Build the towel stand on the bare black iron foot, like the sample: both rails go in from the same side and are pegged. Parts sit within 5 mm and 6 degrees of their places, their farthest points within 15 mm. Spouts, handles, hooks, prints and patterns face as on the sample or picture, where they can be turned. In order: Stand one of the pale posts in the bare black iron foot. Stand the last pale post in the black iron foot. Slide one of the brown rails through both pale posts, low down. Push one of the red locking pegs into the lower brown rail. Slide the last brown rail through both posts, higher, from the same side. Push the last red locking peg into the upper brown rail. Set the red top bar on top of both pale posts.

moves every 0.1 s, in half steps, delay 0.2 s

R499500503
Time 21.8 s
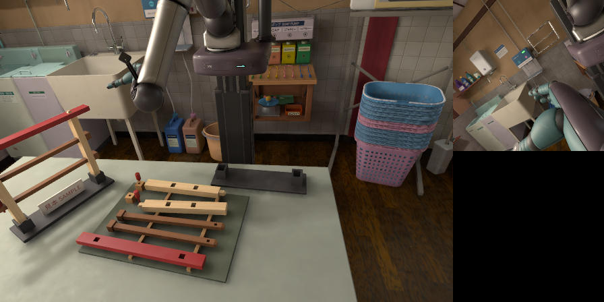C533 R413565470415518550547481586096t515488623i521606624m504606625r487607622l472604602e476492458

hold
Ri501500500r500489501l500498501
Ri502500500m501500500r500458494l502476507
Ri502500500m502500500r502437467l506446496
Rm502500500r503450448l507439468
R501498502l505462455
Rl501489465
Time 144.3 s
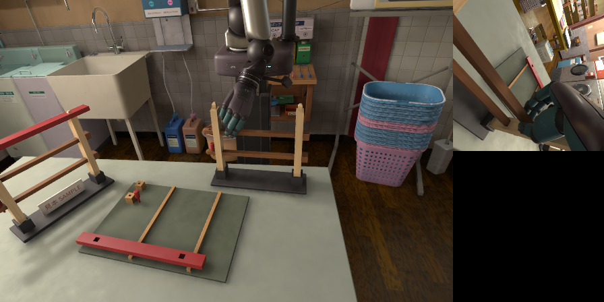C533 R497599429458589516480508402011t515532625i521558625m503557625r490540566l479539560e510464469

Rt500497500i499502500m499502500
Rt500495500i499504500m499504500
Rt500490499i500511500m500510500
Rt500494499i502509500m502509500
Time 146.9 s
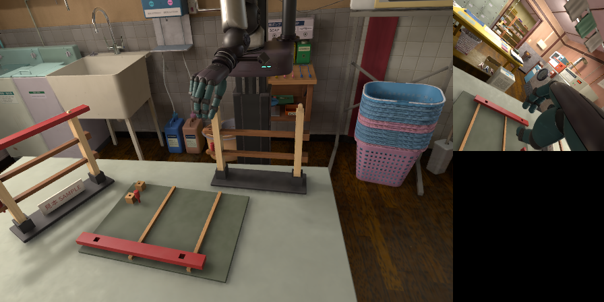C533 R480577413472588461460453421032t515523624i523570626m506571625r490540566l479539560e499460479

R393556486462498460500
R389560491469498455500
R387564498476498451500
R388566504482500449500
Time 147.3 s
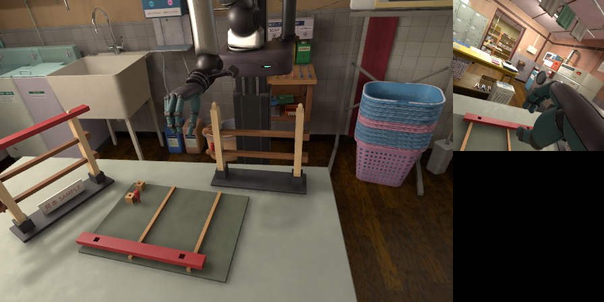C533 R463585408488580441450444434032t515523624i523570626m506571625r490540566l479539560e476474470

R390568509487500447500
R392570513493502446500
R396570518497504444500
R402570522502506445500
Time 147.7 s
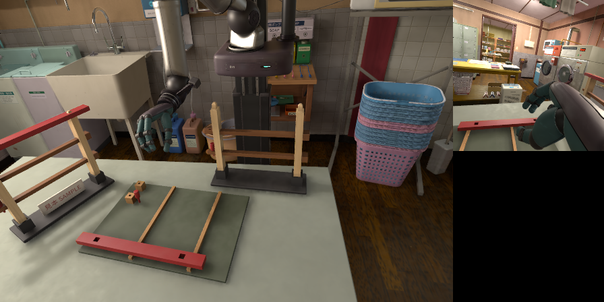C533 R442598407515571431433456441032t515523624i523570626m506571625r490540566l479539560e452491476

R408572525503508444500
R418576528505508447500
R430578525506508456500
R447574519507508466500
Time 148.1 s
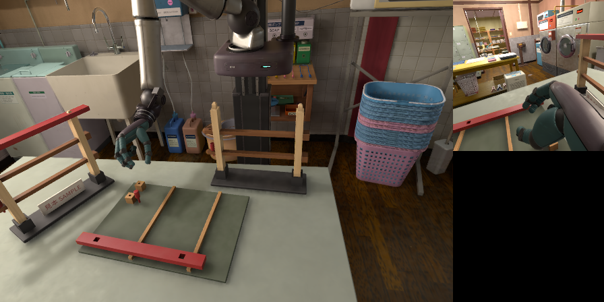C533 R428608410533564430421478442032t515523624i523570626m506571625r490540566l479539560e443500482

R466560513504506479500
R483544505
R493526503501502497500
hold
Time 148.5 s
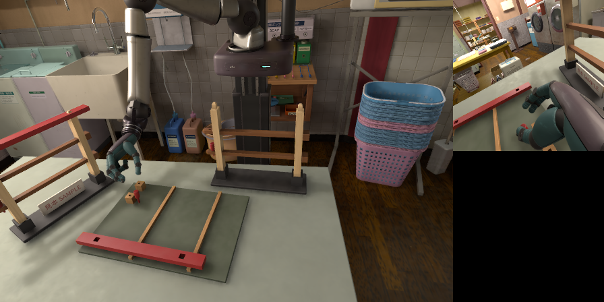C533 R418621414544557431416498445032t515523624i523570626m506571625r490540566l479539560e436512486

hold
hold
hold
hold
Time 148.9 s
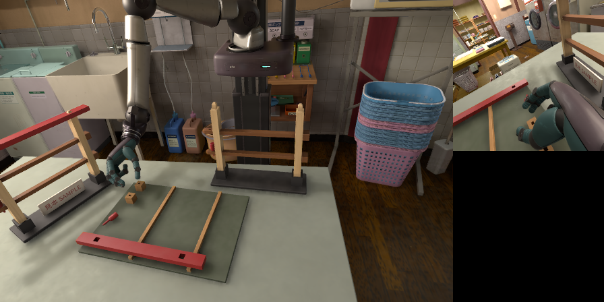C533 R417625414544557431416500446032t515523624i523570626m506571625r490540566l479539560e435515486

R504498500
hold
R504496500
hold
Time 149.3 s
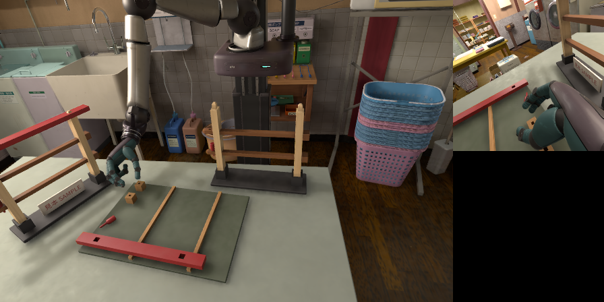C533 R417625414544557431416500446032t515523624i523570626m506571625r490540566l479539559e435515486

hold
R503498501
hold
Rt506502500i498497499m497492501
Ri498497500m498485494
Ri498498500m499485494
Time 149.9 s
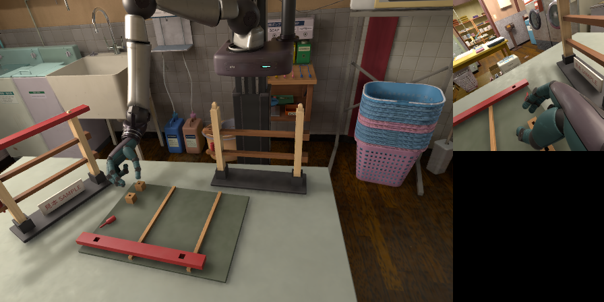C533 R417624414544557431416500446032t515523624i523570626m506570626r490540566l479539560e435515486

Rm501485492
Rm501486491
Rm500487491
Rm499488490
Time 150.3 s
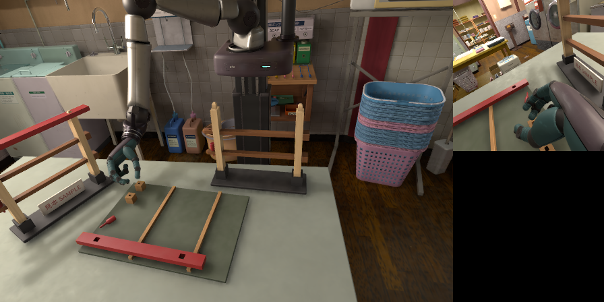C533 R417624414544557431416500446021t521525625i521568626m505553620r490540566l479539560e435515486

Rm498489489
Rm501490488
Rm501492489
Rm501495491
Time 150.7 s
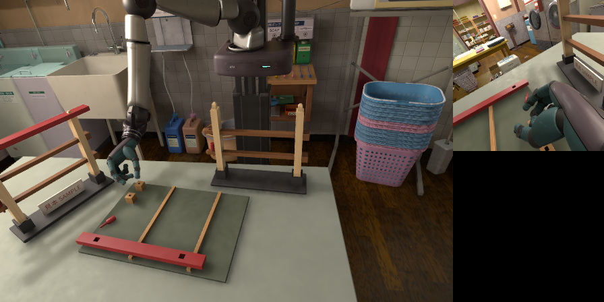C533 R417624414544557431416500446011t521525624i521567625m504535604r490540566l479539560e435515486

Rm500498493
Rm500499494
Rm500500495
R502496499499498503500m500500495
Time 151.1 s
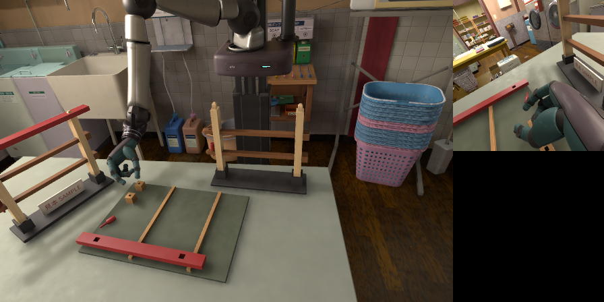C533 R417624414544557431416500446008t521525624i521567625m505529594r490540566l479539560e435515486

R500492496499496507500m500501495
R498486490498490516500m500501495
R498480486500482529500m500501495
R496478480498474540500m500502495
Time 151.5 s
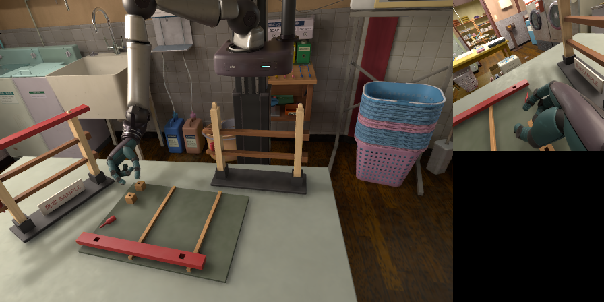C533 R417624413544558431417498445008t521525624i521567625m505529586r490540566l479539560e436514485

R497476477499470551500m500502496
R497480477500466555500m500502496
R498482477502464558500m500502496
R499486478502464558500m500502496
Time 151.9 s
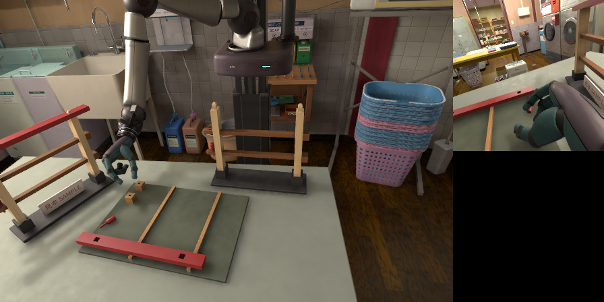C533 R416621410539567437429478433009t521525624i521567625m505531580r490540566l479539560e438512482

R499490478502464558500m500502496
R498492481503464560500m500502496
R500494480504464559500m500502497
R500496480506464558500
